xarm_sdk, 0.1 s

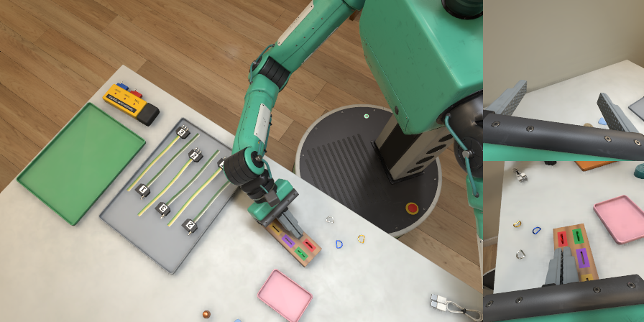R 439 243 39, -37 74 -56, 89 45 0, 2. L 448 601 385, 95 10 -30, 6 -99 -12, 110. Camera 575 398 985, -7 -36 -93, -95 30 -5
right.set_servo_cartesian([439.2, 243.1, 39.3, -179.8, -55.8, 116.4])
right.set_gripper_position(12)
left.set_servo_cartesian([448.2, 601.5, 384.6, -158.5, -71.1, -16.8])
left.set_gripper_position(850)

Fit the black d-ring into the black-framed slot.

right.set_servo_cartesian([439.9, 242.9, 38.1, -179.7, -55.8, 116.3])
right.set_gripper_position(166)
left.set_servo_cartesian([448.5, 601.6, 384.5, -158.3, -71.2, -17.0])
